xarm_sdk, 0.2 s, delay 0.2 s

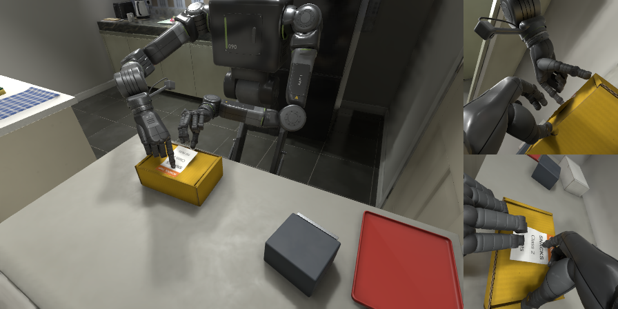R 548 -51 96, -5 -9 -99, 47 88 -10, 71, tips 15 -12 123, 17 105 124, 7 44 74, -10 40 66, -22 39 60. L 480 -4 112, 80 32 -51, -56 7 -83, 29, tips 15 -22 124, 24 -66 125, 7 -66 125, -10 -41 65, -21 -39 58. Base. Camera 967 400 537, -70 -36 -62, -44 90 -3
right.set_servo_cartesian([547.7, -51.0, 96.1, -174.3, 0.0, 151.8])
right.set_gripper_position(628)
right.move_thumb(15.0, -11.7, 123.0)
right.move_index(16.8, 104.6, 124.2)
right.move_middle(6.6, 43.7, 73.9)
right.move_ring(-10.1, 40.3, 65.9)
right.move_little(-21.7, 39.2, 59.9)
left.set_servo_cartesian([479.5, -4.1, 111.6, -121.5, 13.8, -76.3])
left.set_gripper_position(261)
left.move_thumb(14.6, -21.8, 124.0)
left.move_index(23.7, -66.4, 125.5)
left.move_middle(6.8, -66.1, 124.9)
left.move_ring(-9.7, -41.1, 64.8)
left.move_little(-21.0, -38.6, 58.3)
base.move(0.0, 0.0, 0.0)

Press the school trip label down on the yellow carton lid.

right.set_servo_cartesian([548.0, -52.1, 92.2, -173.2, 0.0, 151.5])
right.set_gripper_position(635)
right.move_thumb(15.5, -11.3, 123.1)
right.move_index(13.8, 107.6, 123.2)
right.move_middle(6.7, 43.7, 74.0)
right.move_ring(-10.2, 40.3, 66.0)
right.move_little(-21.4, 39.2, 59.9)
left.set_servo_cartesian([461.2, -3.0, 114.3, -121.6, 13.9, -83.0])
left.set_gripper_position(219)
left.move_thumb(14.9, -26.6, 124.0)
left.move_index(24.1, -66.5, 124.9)
left.move_middle(6.8, -66.2, 124.8)
left.move_ring(-9.7, -40.3, 65.3)
left.move_little(-21.1, -38.8, 59.6)
base.move(0.2, -0.1, 0.0)
